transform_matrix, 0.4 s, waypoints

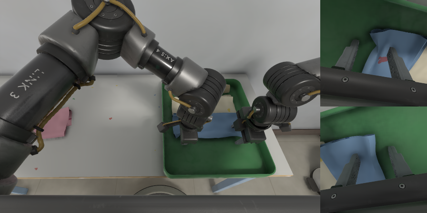R 372 -290 28, 13 0 -99, -99 -1 -13, 53. L 369 -89 28, 13 0 -99, 99 1 13, 53. Base. Head 0 55. Camera 122 0 566, 57 0 -82, 0 -100 0
right matrix: 0.006 -0.992 0.128 0.372 -1.000 -0.006 0.005 -0.290 -0.004 -0.128 -0.992 0.028; gripper: 0.053
left matrix: -0.008 0.991 0.131 0.369 1.000 0.009 0.000 -0.089 -0.001 0.131 -0.991 0.028; gripper: 0.053
base: 0.000 0.000 0.000
head: 0.001 0.961

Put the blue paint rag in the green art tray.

right matrix: 0.006 -0.996 0.092 0.364 -1.000 -0.006 0.005 -0.290 -0.004 -0.092 -0.996 0.028; gripper: 0.062
left matrix: -0.008 0.996 0.090 0.362 1.000 0.008 0.000 -0.089 -0.001 0.090 -0.996 0.029; gripper: 0.062
